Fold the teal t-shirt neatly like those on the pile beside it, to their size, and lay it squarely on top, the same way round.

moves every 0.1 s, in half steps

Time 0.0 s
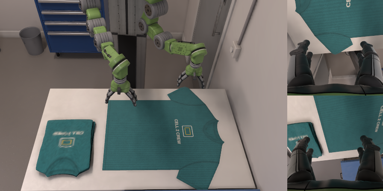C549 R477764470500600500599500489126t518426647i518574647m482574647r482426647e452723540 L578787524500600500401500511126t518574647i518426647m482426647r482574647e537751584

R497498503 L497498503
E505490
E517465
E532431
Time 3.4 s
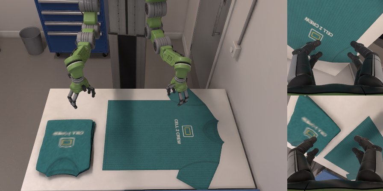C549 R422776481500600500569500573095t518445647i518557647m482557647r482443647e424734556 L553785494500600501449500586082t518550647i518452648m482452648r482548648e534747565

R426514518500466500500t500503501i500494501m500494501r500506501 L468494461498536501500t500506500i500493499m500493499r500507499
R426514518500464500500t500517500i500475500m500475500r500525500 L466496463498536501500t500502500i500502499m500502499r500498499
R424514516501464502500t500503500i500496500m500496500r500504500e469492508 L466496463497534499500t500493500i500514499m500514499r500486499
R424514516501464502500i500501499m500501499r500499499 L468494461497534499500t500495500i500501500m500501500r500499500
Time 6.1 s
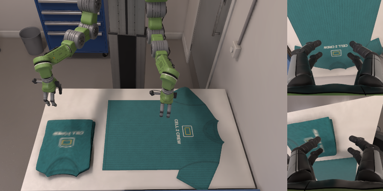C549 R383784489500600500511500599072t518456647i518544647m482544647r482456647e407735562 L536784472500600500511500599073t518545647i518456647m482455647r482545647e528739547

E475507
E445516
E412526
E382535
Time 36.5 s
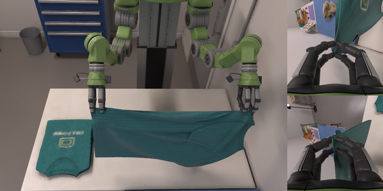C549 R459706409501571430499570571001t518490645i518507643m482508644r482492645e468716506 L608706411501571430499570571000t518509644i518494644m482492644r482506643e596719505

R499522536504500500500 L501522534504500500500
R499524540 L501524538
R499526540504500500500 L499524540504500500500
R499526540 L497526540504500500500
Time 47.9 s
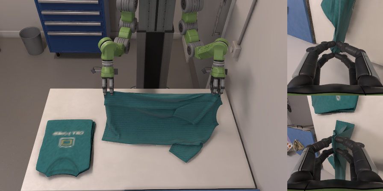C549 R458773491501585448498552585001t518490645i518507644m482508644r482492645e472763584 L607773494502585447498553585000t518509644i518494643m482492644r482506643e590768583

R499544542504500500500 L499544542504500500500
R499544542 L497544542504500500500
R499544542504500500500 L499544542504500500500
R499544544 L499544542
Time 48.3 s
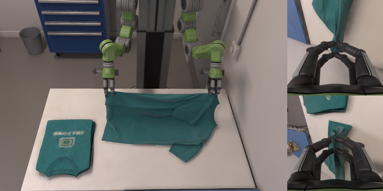C549 R458782500501586450498550586001t518490645i518507644m482508644r482492645e474769593 L607783503502586450498550586000t518509644i518494643m482492644r482506643e588774592

R497544542504500500500 L499544544504500500500
R497544542 L499542544
R499542544504500500500 L499540542504500500500
R501542544 L499542544
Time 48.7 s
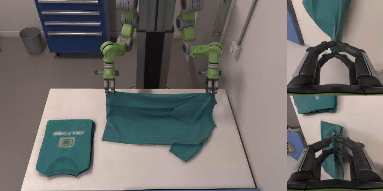C549 R458792509501588452498548588001t518490645i518507644m482508644r482492645e476774603 L607792512501588452498548588000t518509644i518494643m482492644r482506643e586779602

R499540544504500500500 L499542544504500500500
R497542544504500500500 L499542544504500500500
R499542544504500500500 L499542544504500500500
R499540544504500500500i500460469 L499540544504500500500
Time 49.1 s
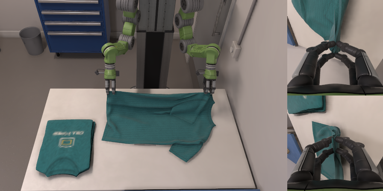C549 R458801518501589454498546589001t518490645i518507644m482508644r482492645e478777612 L607801521501589454498546589000t518509644i518494643m482492644r482506643e583782612

R499540544504500500500 L499540542504500500500
R499538540504500500500 L499538540
R499538538 L499536538504500500500
R499532534502500500500 L497532534
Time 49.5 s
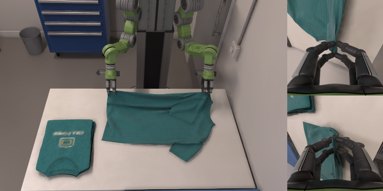C549 R458809526501590456498544590001t518490645i518507644m482508644r482492645e481779621 L607809529501590456498544590000t518509644i518494643m482492644r482506643e580784621

R499530530 L499528530
R498522526502500500500 L499524528502500500500
R500520524 L500522524
R500516518502500500500 L500518518
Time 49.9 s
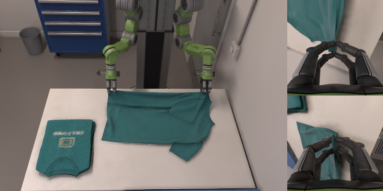C549 R457814531501590457498543590001t518490645i518507644m482508644r482492645e483780626 L607815534501590457499543590000t518509644i518494643m482492644r482506643e578785626

R500514516 L500512516
R500508512 L500508512
R500504508 L500506508502500500500
R500502504
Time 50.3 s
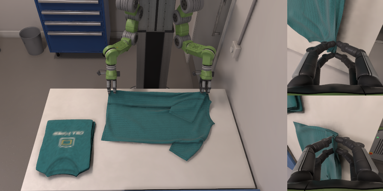C549 R457816533501590457498543590001t518490645i518507644m482508644r482492645e484780628 L606816536501591458498542591000t518509644i518494643m482492644r482506643e576785629

hold
hold
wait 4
R500500502 L500500504
R500504504 L500502504
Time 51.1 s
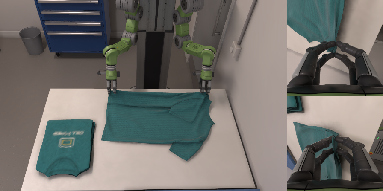C549 R457816533501590457498543590001t518490645i518507644m482508644r482492645e484780629 L606816536501591458498542591000t518509644i518494643m482492644r482506643e576785629

R500508508502500500500 L500508506
R500510510 L500512508
R500514512 L500514512502500500500
R500518514502500500500 L500516514
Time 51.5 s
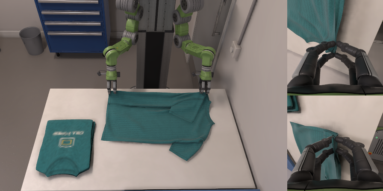C549 R457819535501591458498542591001t518490645i518507644m482508644r482492645e485781630 L606819538501591459499541591000t519509644i518494643m482492644r482506643e576785630

R500520516 L500520516502500500500
R500522516502500500500 L500522516502500500500
R500522516504500500500 L500524516504500500500
R500522516 L500524516
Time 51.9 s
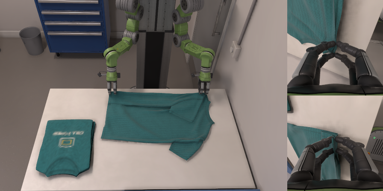C549 R457824538501592461498539592001t518490645i518507644m482508644r482492645e486781632 L606824541501592460498540592000t519509644i518494643m482492644r482506643e574786633

R500522514502500500500 L500522516502500500500
R500520514502500500500 L500518516502500500500
R500516512 L500516512
R500514512502500500500 L500512508502500500500
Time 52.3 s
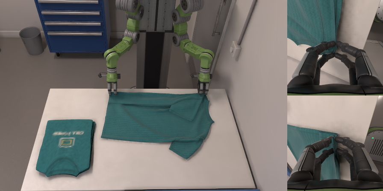C549 R457828540501592462498538592001t518490645i518507644m482508644r482492645e487781634 L606828543501592462498538592000t519509644i518494643m482492644r482506643e573786635

R500510508 L500508508
Rt500530481i500462472m500461471r500540470 L500506506t500472482i500537472m500539471r500463472
R500500504502500500500t500524486i500469480m500467479r500533478 L500502504502500500500t500475485i500533477m500535476r500467477
R500498506t500522488i500471483m500470482r500530481 L500500506t500477487i500532479m500533478r500468479
